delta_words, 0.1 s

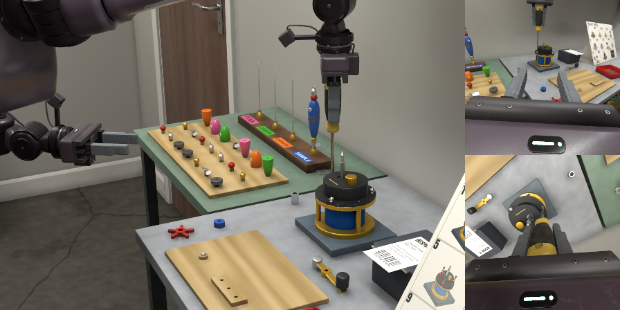R 172 462 1385, 0 100 -1, 8 1 100, 33. L -229 531 1443, 98 -1 -20, -20 0 -98, 49. Base. Camera 693, -1 36 93, 100 4 0

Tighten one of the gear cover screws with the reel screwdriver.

R down 5 near 1 tipaway 0 close 33 L right 1 B500500500
